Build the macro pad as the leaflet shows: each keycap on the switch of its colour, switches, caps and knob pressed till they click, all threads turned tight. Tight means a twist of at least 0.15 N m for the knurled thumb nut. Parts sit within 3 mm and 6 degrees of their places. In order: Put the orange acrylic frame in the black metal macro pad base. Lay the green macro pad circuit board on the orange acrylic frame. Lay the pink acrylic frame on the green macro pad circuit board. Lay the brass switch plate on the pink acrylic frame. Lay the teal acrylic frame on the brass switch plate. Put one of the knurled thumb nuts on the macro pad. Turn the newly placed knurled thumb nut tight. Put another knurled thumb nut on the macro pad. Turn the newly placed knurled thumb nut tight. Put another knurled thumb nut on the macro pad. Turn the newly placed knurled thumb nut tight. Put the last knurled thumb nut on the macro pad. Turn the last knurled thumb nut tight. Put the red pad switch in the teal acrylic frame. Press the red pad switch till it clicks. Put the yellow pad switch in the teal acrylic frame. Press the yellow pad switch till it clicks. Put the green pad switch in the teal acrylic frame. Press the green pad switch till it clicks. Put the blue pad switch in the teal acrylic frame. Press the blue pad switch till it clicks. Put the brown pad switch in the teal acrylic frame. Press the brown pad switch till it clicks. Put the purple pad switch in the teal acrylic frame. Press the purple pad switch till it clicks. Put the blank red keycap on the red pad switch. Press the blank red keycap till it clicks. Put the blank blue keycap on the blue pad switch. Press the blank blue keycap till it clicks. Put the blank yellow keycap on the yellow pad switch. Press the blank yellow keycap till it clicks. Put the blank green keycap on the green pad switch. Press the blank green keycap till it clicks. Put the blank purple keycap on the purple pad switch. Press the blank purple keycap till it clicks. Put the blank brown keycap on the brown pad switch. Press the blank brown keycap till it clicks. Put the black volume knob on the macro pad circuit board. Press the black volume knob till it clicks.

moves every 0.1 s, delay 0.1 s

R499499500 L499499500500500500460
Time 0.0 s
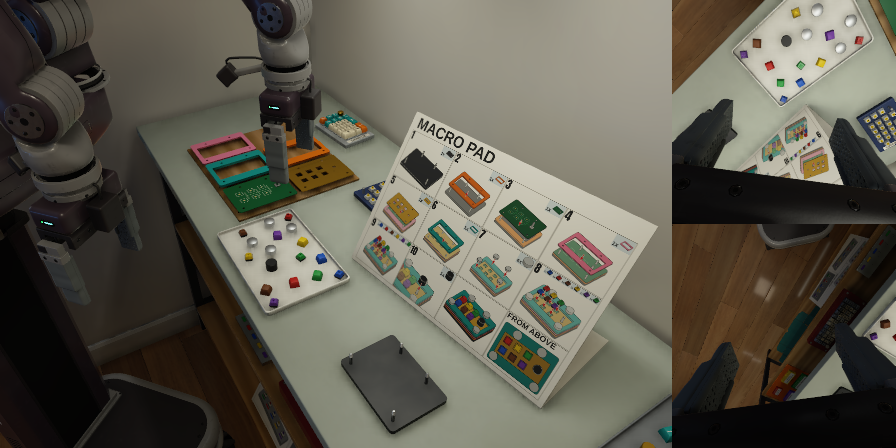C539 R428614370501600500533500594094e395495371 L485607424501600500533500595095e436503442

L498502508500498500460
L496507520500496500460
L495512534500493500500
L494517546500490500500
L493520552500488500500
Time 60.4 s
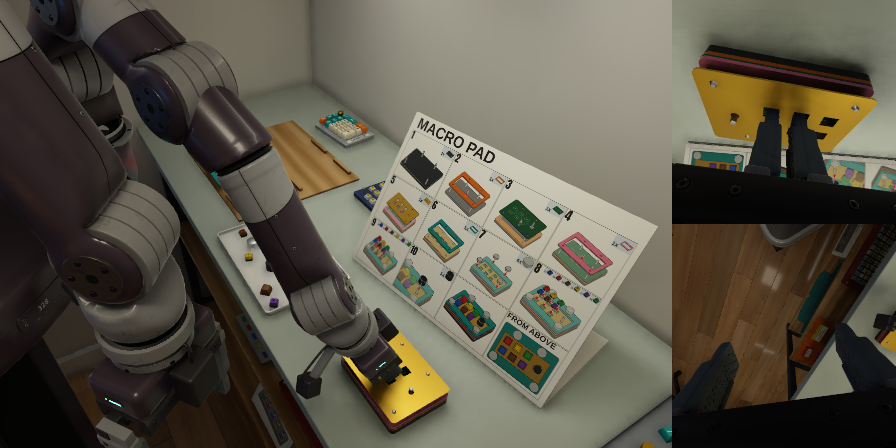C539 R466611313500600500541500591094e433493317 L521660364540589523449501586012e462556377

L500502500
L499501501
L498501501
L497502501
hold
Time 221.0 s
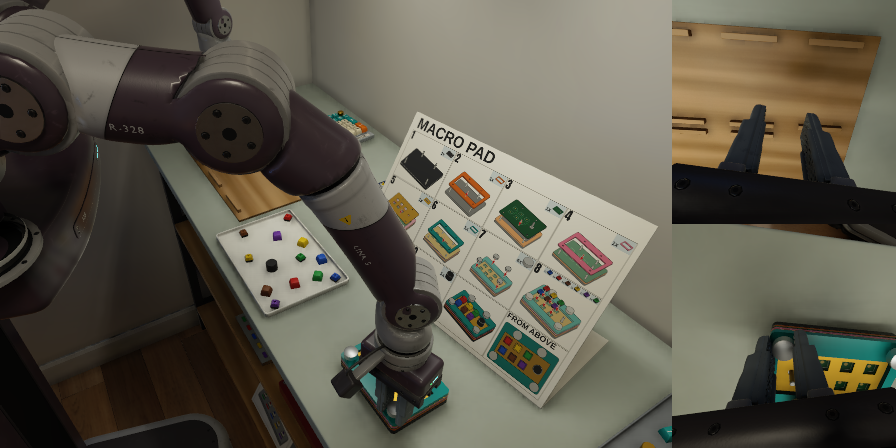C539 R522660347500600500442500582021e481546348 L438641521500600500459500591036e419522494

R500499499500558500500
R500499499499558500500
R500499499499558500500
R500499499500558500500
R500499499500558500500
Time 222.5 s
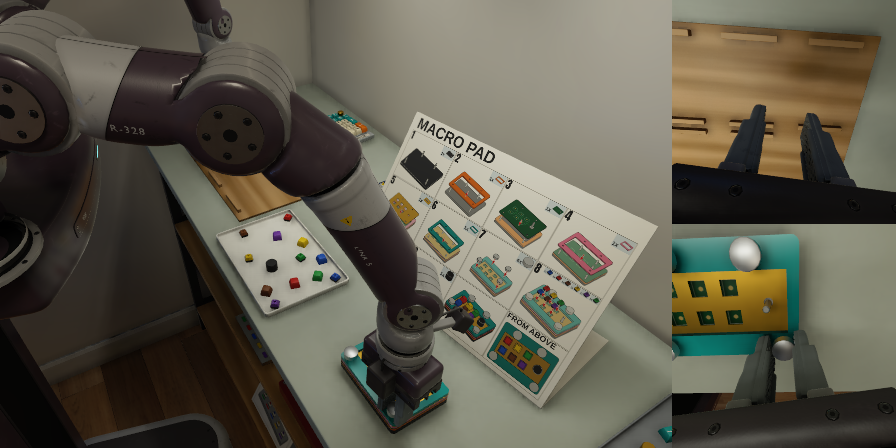C539 R522660347500600500546500411021e481546348 L438641522500600500459500591036e419522494

R499499499500512500500
hold
hold
R499499499500476500510
R499499499500451500507
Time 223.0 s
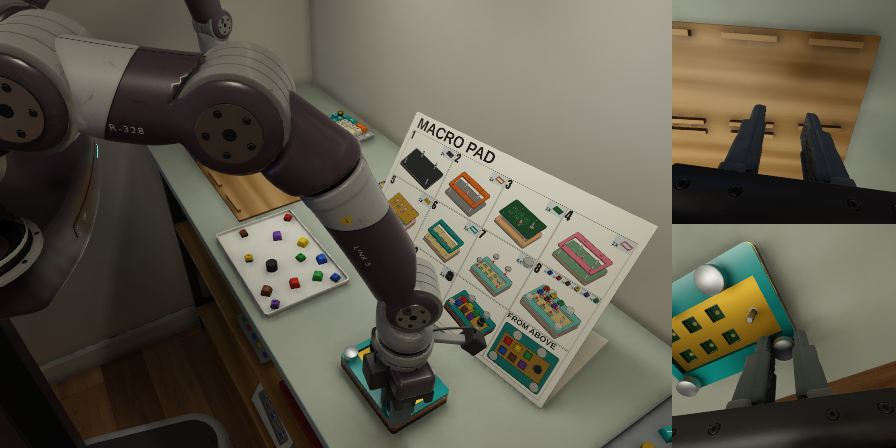C539 R522660347500600500532500405021e481546348 L438641522500600500459500591036e419522494

R499499499501442500500
R499499499501442500500
R499499499501442500500
R499499500501442500500
R499500500500442500500
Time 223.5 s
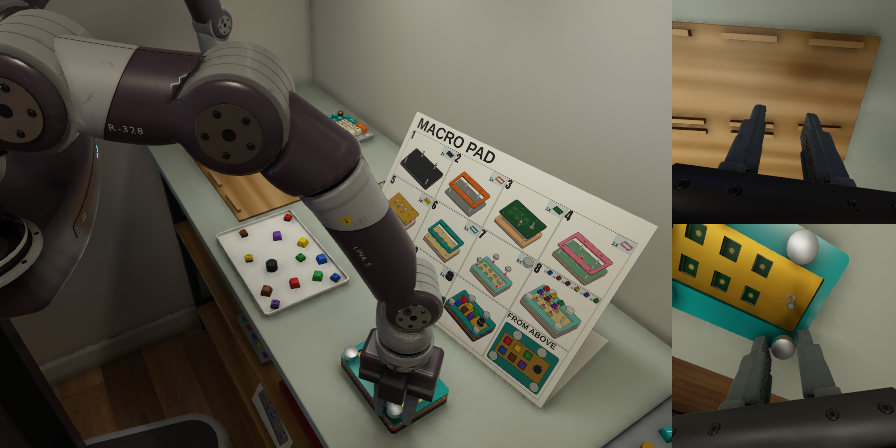C539 R522660347500600500599500484028e481546347 L438641522500600500459500591036e419522494

R499500500500442500500
R499499499501442500500
R499499499501442500500
R499499499501443500500
R499499500501443500500
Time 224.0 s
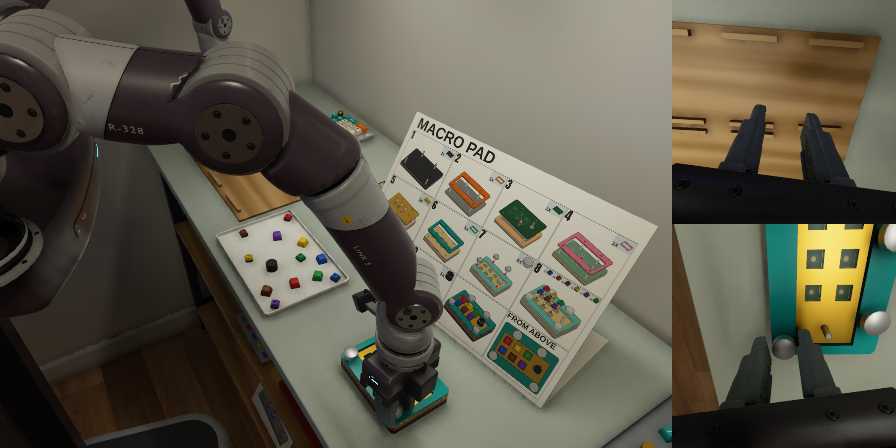C539 R522660347500600500560500580028e481546348 L438641522500600500459500591036e419522494

R500499500501442500500
R499500499500441500500
R499500499500442499500
R499499500501442500500
R499499499501442500500
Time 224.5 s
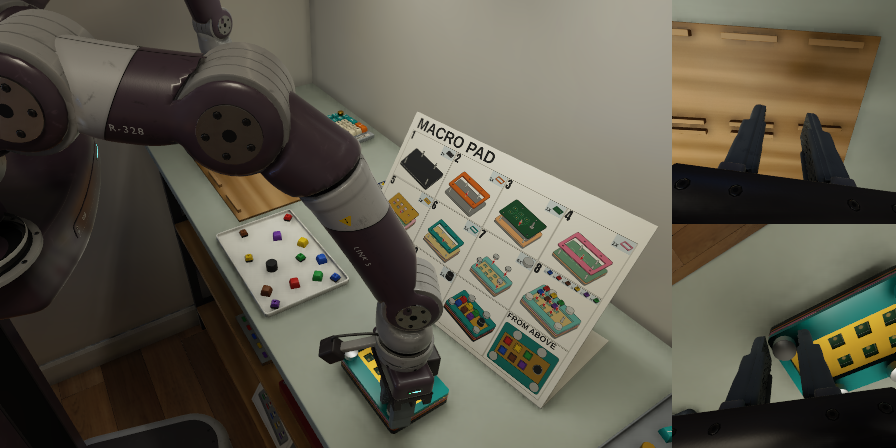C539 R522660347500600500457500590028e481546348 L438641522500600500459500591036e419522494

R499499499500442500500
R499499499500442500500
R499499500501442500500
R499499500501442500500
R499499499501442499500
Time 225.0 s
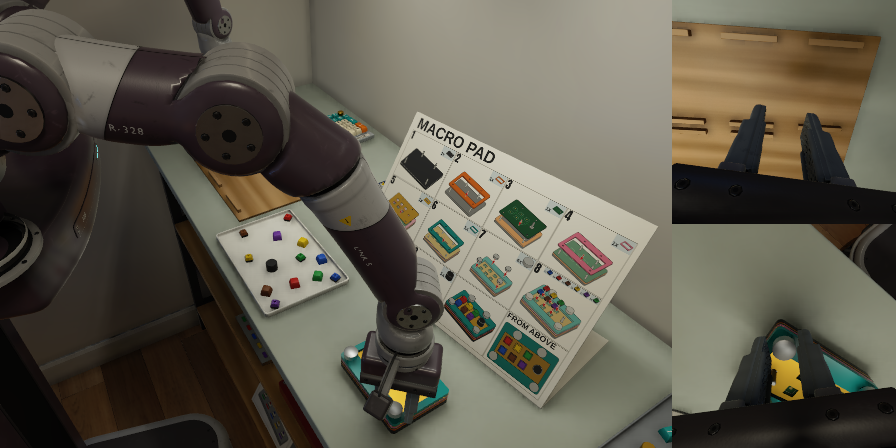C539 R522660347500600500400500503028e481546348 L438641522500600500459500591036e419522494

R499499499501442499500
R499499499500442500500
R500499500500442500500
R500500500501446500500
R499500499501466499500
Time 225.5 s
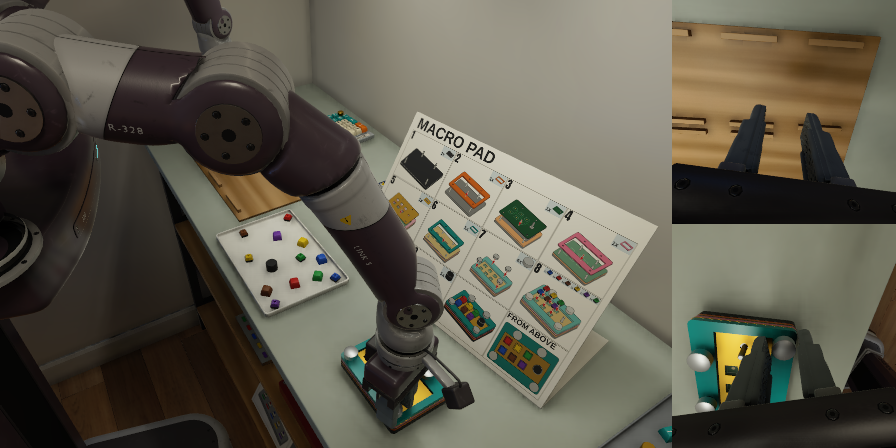C539 R522660347500600500451500413028e481546348 L438641522500600500459500591036e419522494

hold
R499499499500499500500
hold
hold
R499499500500524500489
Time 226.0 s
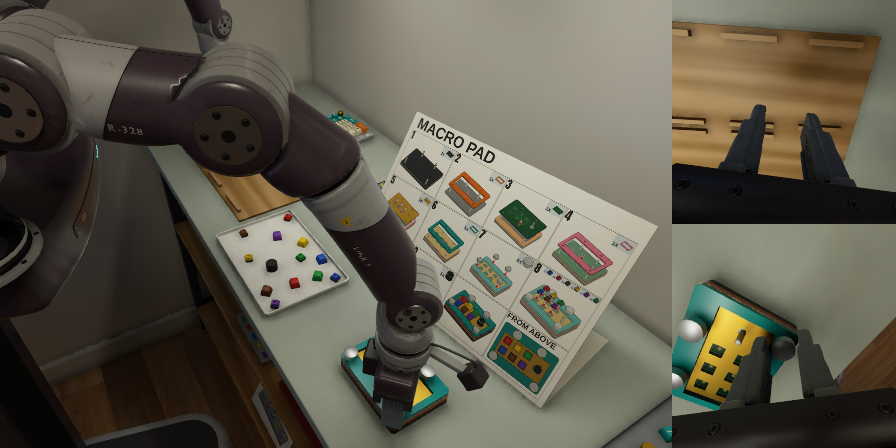C539 R522660347500600500469500405028e481546347 L438641522500600500459500591036e419522494

R499499500499548500500
R499499500499558500500
R499499500499558500500
R500499500500558500495
R500499500500558500500
